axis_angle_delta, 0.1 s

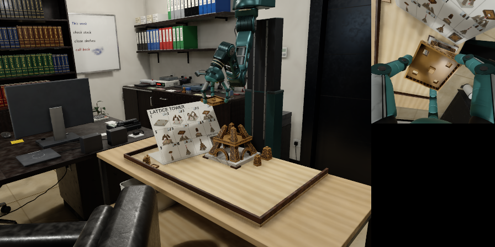R 496 120 338, -7 -9 -99, -99 16 5, 99, tips 0 -56 153, 51 30 153, -51 29 152. Base. Camera 1519 1058 594, -64 -72 -26, -74 67 -4

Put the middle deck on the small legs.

position: -2.2 0.9 -1.7; rotation: 0.39 -0.29 0.87 2.3; gripper: 8.4; thumb: 0.0 0.7 -0.1; index: -2.8 -0.6 -0.3; middle: 2.8 -0.5 -0.3
base: 0.0 0.0 0.0
